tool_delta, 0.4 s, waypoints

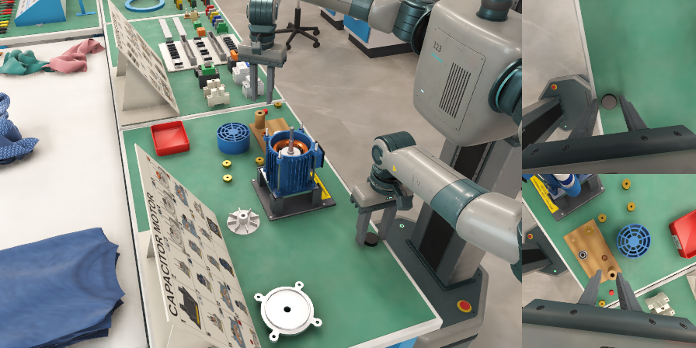R 6 673 1116, 0 100 0, -95 0 33, 35. L 267 785 674, 0 100 0, -95 0 -32, 50. Base. Camera 1621, 0 66 75, 100 0 0

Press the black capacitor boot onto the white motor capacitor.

R500500500 L500500500500500500450 B500500500
